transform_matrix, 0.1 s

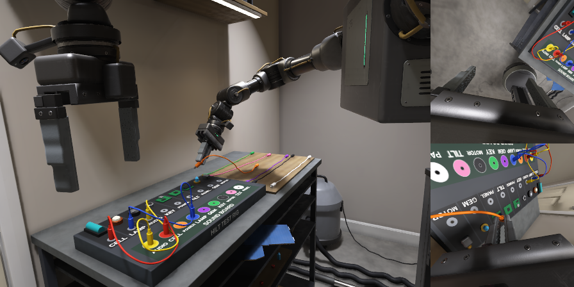R 570 -206 129, 22 67 -71, 34 63 70, 10. L 490 401 284, 0 0 -100, 0 -100 0, 110. Base. Camera 276 676 364, 26 -95 -19, -97 -25 -5
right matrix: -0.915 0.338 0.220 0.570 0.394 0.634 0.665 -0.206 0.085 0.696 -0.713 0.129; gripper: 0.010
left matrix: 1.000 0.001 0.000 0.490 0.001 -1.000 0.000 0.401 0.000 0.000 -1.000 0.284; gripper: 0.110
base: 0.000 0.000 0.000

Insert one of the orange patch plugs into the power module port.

right matrix: -0.747 0.613 0.258 0.576 0.613 0.483 0.626 -0.172 0.259 0.625 -0.736 0.130; gripper: 0.000
